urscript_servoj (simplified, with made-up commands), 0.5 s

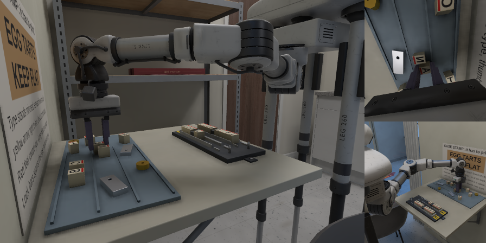R joints -32 102 95 72 77 88 -131, 858 -50 35, 0 -1 -100, 100 3 0, 25. Torso joints 588. Base. Camera 913 515 194, -45 -87 -20, -88 47 -2
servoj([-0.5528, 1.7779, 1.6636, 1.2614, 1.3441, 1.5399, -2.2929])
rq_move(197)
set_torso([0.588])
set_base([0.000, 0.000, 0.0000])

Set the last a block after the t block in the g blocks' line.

servoj([-0.6426, 1.8471, 1.6073, 1.4020, 1.2920, 1.5737, -2.3526])
rq_move(216)
set_base([0.000, 0.000, 0.0001])
